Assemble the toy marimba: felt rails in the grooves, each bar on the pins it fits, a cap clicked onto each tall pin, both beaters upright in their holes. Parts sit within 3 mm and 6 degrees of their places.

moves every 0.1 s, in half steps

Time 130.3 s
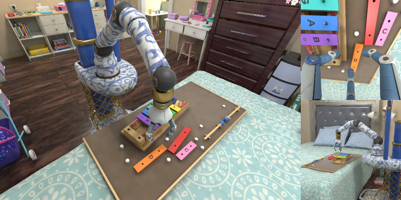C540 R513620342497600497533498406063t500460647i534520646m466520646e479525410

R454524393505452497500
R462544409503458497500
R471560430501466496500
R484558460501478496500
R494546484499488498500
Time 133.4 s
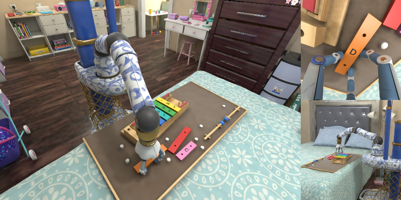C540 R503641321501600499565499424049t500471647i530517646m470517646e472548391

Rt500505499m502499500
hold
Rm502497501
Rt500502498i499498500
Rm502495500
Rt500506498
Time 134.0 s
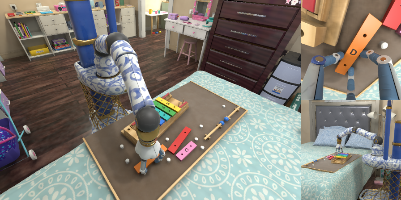C540 R503641321501600499565499424048t500472646i529517647m471517648e472548391

Rt500509499i499497500m501495498
Rt500512499m501496497
Rt500514499m499497497
Rt500515498m499496497
Rt500515496i500495499
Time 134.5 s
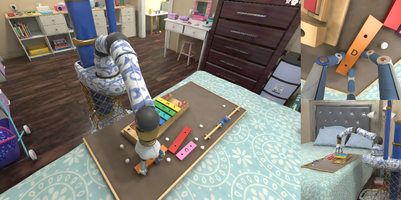C540 R503640321501600500565499424047t500476649i529519647m470519645e472548391

hold
hold
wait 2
R501486498
R499470498
R498460499
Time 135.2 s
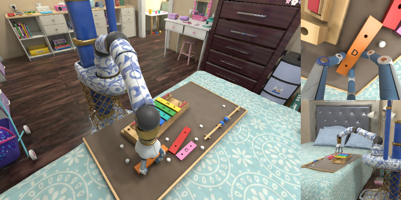C540 R503638321501600499565499424047t500477649i529520647m470520645e472547391

R498464499
R500478500
R500490500
hold
hold
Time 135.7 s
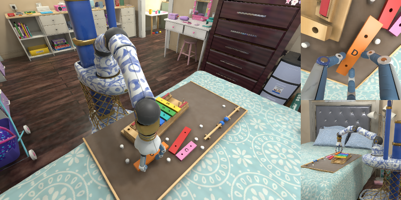C540 R503632321501600499565499424047t500477649i529520647m470520645e472544392

R499484502
R502466507500504500500
R509448527500514500500
R516440550500524500500
R525448577502536501500e519424561
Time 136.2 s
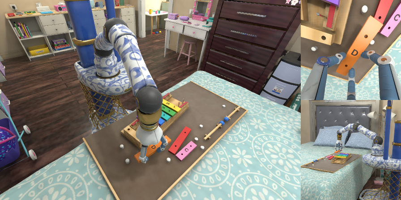C540 R505623326501600499557498418047t500477649i529520647m470520645e472535397

R531464599502544499500
R537480611502550499500
R536488613504554499500
R535496611506556500500
R535498609504558499500
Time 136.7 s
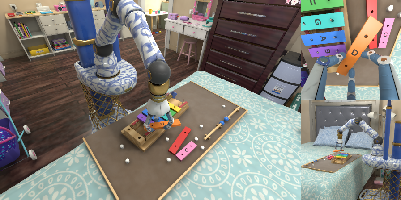C540 R513618351503600500520499402047t500477649i529520647m470520645e477517417

R535498609504558499500
R535498609504556499500
R535500611506556500500
R536500613506556500500
R535498611504552501500
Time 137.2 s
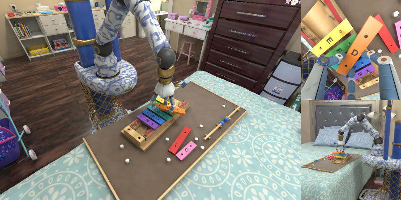C540 R522618380505600501469503405047t500477649i529520647m470520645e480508435

R535498609504548501500
R531500599504540501500
R527502586504532501500
R519508561502520499500
R513512537502510499500
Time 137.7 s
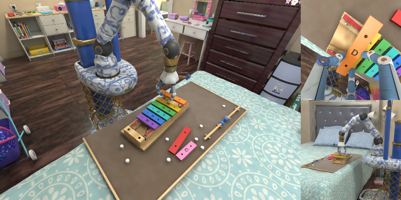C540 R531619407506600502436505424047t500477649i529520647m470520645e481505448

R504510516502504501500
hold
hold
R500498500
hold
R502504501497500497500
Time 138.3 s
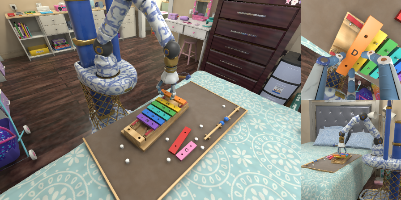C540 R532620409505600503434505425047t500477649i529520647m470520645e481505449

R502508501495500495500
R502510501494500492500
R500510500
R500510500
R500510500
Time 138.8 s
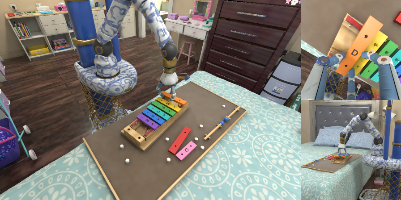C540 R532623409510600499434506425047t500477649i529520647m470520645e481505449

R500508500
R500508500
R500508500
R500506500
hold
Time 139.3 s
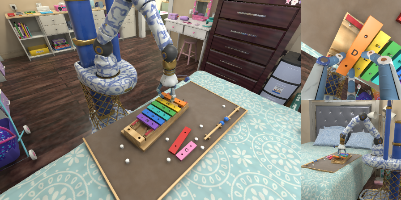C540 R533625409510600499434506425047t500477649i529520647m470520645e482506449

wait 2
Rt500499499i500498500m500498501
Rt500499500i499500500m501500500
Ri501500500m499500500
Rt500499500i502501500m498501500
Ri503501500m497501500
Rt500498500i504501500m497501500
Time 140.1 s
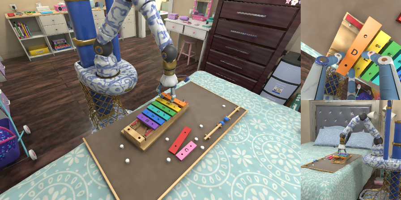C540 R533625409510600499434506425051t500474649i530521647m469521645e482506449

Rt500490499i508503500m491504501
Rt500486498i507502500m491504501
Ri504500500m493502501
Rt500495499i500498500
Ri498498500m496500501
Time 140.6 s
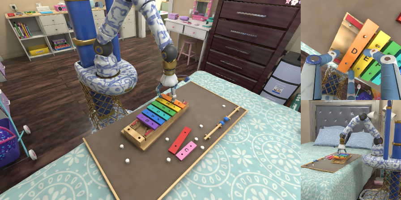C540 R533625409510600499434506425070t500461647i538523647m461524646e482506449

Ri497497500m496500501
R500498500i497498500m496500501
R500494500m496500501
R500488500
R500478500m501500500
R502476492m504499500
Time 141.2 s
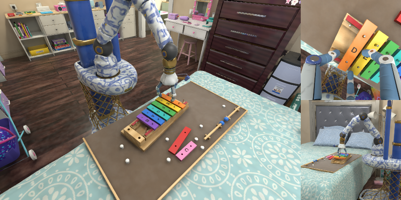C540 R533622409510600499434506425069t500461647i534520647m457523647e481505449

R508478479m505498500
R518484457497494503500m505498500
R526492432489482510500m505498500
R532500418483468516500m505498500
R534502418477454525500
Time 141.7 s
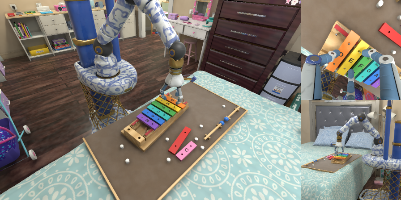C540 R537619396503600493444496417064t500461647i534520647m464521647e487510446

R533500424473446532500
R531500430474444536500
R530502434477444539500
R528502433478444542500
R529504431482446545500
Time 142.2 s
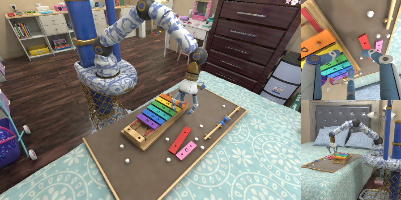C540 R545619376480593469497468405063t500461647i534520647m466520647e501525443

R529510429485448548500
R528530435488452546500
R522556448489460543500
R516566465492472531500
R509558482496486515500
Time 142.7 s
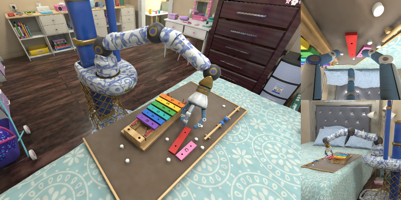C540 R550628361462578450544468416063t500461647i534520647m466520647e512551437

R502538494
hold
hold
hold
R499502502t500505500i495497500m505497500
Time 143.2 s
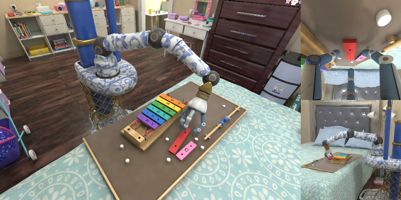C540 R551633360461577449546468417063t500461647i534520647m466520647e513554436

R501506504
R501508504498498499500t500505500i495497500m505497500
R501510504t500503499i496498499m504497499
R501508502t500511497i487492495m514492495
R499510502501500498500t500503500i496498499m504497499
